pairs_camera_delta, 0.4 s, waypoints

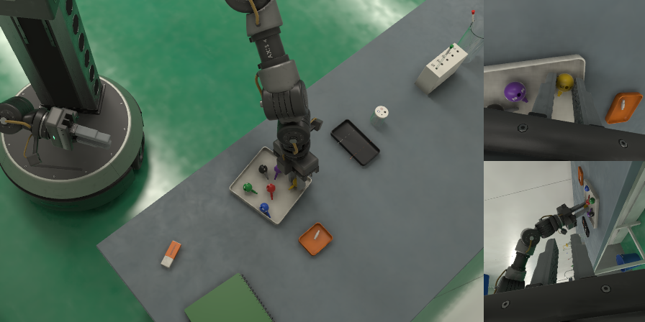R -306 -44 1209, 96 28 4, -16 40 90, 18. L 135 48 1333, 11 61 79, 60 59 -54, 22. Camera 1246, 7 -41 -91

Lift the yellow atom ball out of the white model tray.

R: position x=+1 y=+0 z=+0 rotation rx=+0.9 ry=+0.2 rz=+0.0 | L: position x=-15 y=-20 z=-43 rotation rx=+0.5 ry=-0.4 rz=+3.1 grip=-22
